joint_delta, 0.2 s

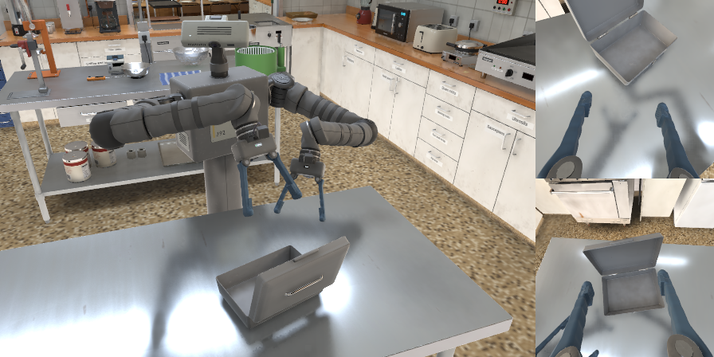R joints 108 42 -88 100 -135 98 29, 654 -191 284, 59 0 -81, 1 -100 0, 124. L joints 69 31 -66 116 -145 93 0, 529 -13 118, 36 -45 -82, -78 -62 0, 124. Camera 1369 -667 826, -74 47 -48, 54 84 0

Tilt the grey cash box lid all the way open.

done
